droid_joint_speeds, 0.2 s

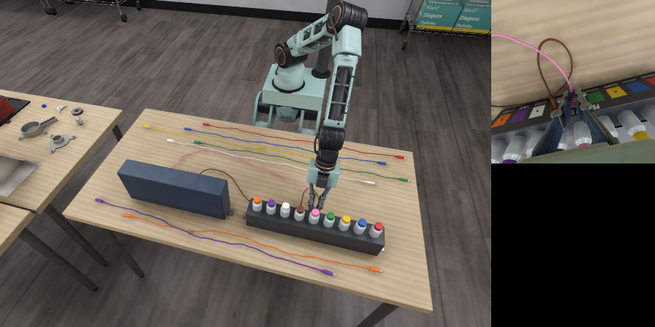R joints -44 46 -29 98 29 29 1, 586 198 59, 27 0 -96, 1 100 0, 11. Torso joints 330. Base. Camera 1171 133 936, -63 -19 -75, -26 96 -3

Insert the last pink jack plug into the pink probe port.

[0.07, 0.09, 0.01, -0.17, -0.01, 0.09, 0.00, 1.00, 0.000, 0.000, 0.000, 0.00]
